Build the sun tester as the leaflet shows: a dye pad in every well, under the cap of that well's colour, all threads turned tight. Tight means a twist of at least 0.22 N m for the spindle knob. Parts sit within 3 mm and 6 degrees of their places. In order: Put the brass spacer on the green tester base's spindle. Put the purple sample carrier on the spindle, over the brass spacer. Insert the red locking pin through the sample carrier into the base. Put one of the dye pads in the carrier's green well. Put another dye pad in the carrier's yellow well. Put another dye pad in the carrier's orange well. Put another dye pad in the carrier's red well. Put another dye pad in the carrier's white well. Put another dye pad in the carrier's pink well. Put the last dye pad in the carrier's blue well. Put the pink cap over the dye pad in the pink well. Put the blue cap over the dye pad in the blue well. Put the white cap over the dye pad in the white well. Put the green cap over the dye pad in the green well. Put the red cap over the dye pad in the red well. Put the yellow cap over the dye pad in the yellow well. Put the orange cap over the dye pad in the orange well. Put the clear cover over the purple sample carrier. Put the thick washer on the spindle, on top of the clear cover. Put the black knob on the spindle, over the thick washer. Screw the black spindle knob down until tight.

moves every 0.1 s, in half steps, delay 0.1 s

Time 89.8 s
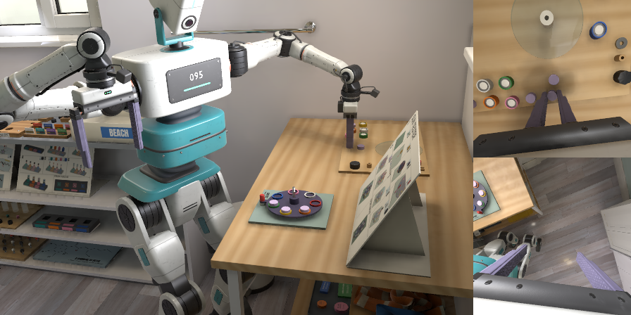C522 R421610529500600500428500430128e354576530 L593679688500600500478500402025e537590734

L484460466e502506497
L476462442e513506491
L470470421e525502480
L463482410
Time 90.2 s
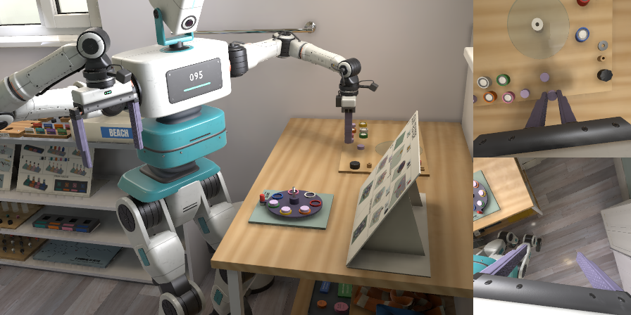C522 R421610529500600500428500430128e354577530 L589670680500600500478500402025e538591734

L460492403
L459496402
L459498402
L458500404
